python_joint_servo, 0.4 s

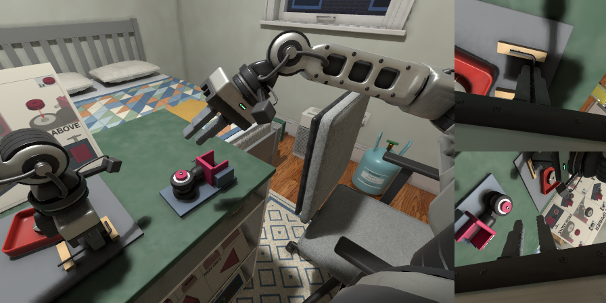R joints 92 76 -78 121 -68 55 51, 421 -178 1009, 34 66 -67, 0 71 71, 22. L joints 98 22 -106 97 -84 77 -3, 428 50 844, 0 0 -100, -98 -22 0, 4. Torso joints 330. Base. Camera 113 -48 1217, 67 -44 -60, -55 -84 0
right.servo_j([1.599, 1.325, -1.366, 2.120, -1.181, 0.959, 0.897])
right.gripper.move(0.022)
left.servo_j([1.708, 0.377, -1.843, 1.700, -1.471, 1.337, -0.060])
left.gripper.move(0.004)
torso.move(0.330)
base.move(0.000, 0.000, 0.000)

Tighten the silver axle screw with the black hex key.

right.servo_j([1.597, 1.325, -1.367, 2.121, -1.182, 0.957, 0.896])
left.servo_j([1.780, 0.380, -1.774, 1.683, -1.368, 1.364, 0.036])
left.gripper.move(0.000)
